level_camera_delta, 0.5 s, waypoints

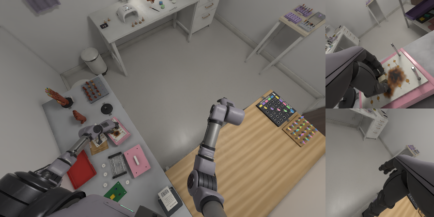R 337 737 279, 0 100 0, 38 0 93, 96, tips 15 -12 123, 26 105 124, 5 106 125, -16 106 122, -40 102 103. L -364 964 206, 0 100 0, -72 1 -70, 28, tips 15 -25 124, 22 -68 125, 5 -68 126, -11 -40 66, -27 -38 60. Base. Camera 1052, 0 93 36, 100 0 0

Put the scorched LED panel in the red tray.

R500500500 L500504500500500500490t500495500i499506500m500506500r500500500l500500500
